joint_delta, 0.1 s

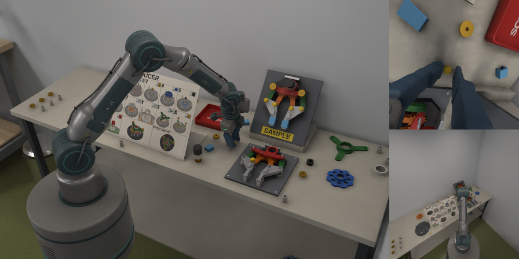R joints 25 39 97 15 33 42, 614 -231 875, 24 4 -97, 95 20 24, 24. Torso joints 143. Base. Camera -472 -1033 1911, 59 56 -59, 66 -75 -5

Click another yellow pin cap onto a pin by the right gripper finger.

R501510505507485492500 B500500500
